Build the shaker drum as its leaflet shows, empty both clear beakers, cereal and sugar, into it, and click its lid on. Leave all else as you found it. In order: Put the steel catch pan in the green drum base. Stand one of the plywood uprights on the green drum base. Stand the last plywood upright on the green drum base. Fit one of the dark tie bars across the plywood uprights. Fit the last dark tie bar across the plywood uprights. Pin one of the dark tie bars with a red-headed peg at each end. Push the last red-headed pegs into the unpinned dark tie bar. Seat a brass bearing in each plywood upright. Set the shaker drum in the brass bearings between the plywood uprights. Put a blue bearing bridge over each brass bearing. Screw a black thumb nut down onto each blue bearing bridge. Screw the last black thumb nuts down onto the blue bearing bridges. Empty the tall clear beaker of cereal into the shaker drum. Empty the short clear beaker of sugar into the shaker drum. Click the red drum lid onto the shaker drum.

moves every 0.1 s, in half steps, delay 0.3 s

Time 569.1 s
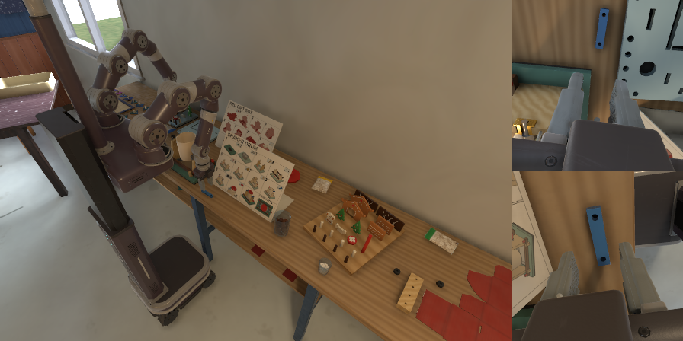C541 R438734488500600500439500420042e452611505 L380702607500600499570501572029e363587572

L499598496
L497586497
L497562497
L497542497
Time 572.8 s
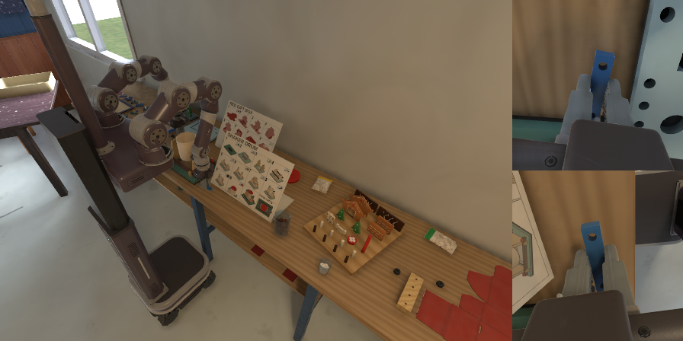C541 R437729489500600501444501417015e448603505 L380731604500600502576499565015e368608578

R479440582501414501500 L511434421497580500500
R480442577500418500500 L510436424499576501500
R484452560500436500500 L509448438499562501500
R490468540500456500500 L506464455499542501500
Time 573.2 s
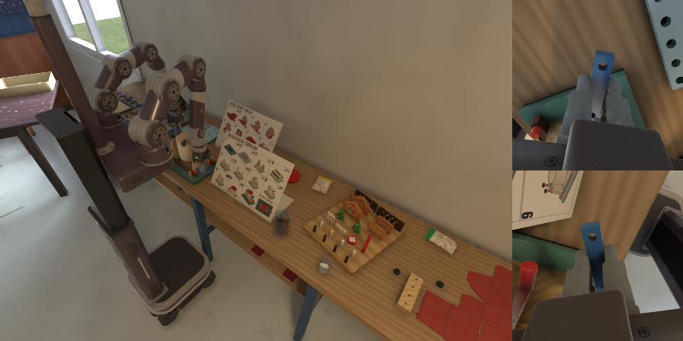C541 R434715503500600500489500401015e436589507 L382718590500600501598500519015e371595570

R492478531500464500500 L505474466499532501500
R491478529500466500500 L505474469499532501500
R490476531501466501500 L503472468499534501500
R486472542501454501500 L505470458500542500500
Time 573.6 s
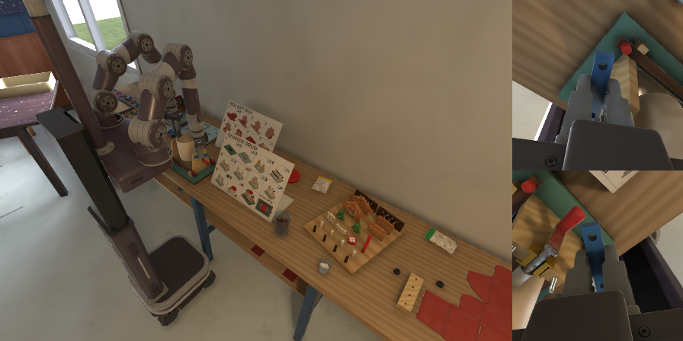C541 R431705517500600500539500408015e426579506 L384706576500600501596500472015e372582559

R484472551500444500500 L507472448499550499500
R488492538500460500500 L504492459497536500500
R495516515501484501500 L501514483499514501500
R501518504 L501516499
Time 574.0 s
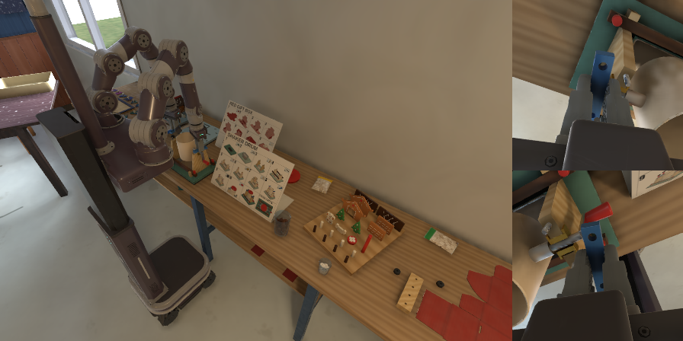C541 R428700525500600500567500426015e421576506 L386701568500600501583501445015e373576552

hold
hold
hold
hold
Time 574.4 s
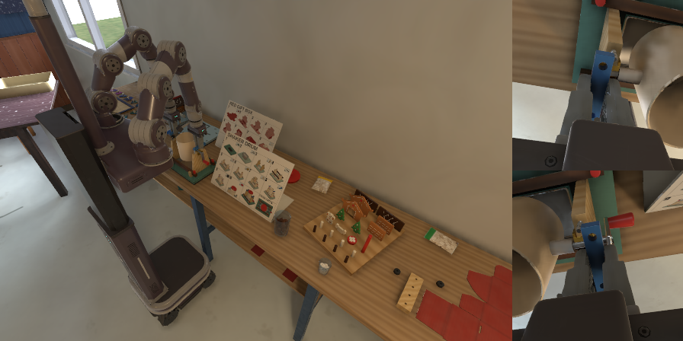C541 R427701529499600500576501435015e421579508 L386702565499600500576501435015e374577552

hold
R497500500 L500500497
R496500501 L503500495
R493502501 L503500492
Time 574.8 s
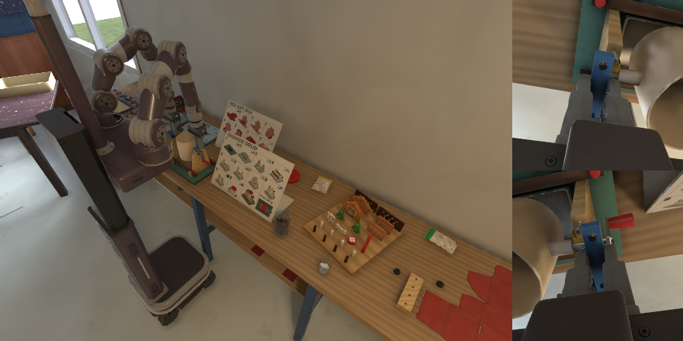C541 R427701529500600501576501435015e421579508 L386702565499600500576501435015e374577552

R491502502 L503502492
R491502502500498497500 L503502492
R491500502 L505500493
R491500502 L503500495
